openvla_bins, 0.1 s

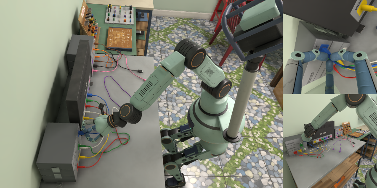R -254 178 1150, -83 38 41, 56 63 54, 7, tips 0 -13 132, 10 4 132, -10 5 132. Base. Camera 1123, 9 -68 -73

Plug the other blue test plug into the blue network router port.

129 128 128 128 128 128 42 128 128 128 129 129 129 128 128 128 128 128 128
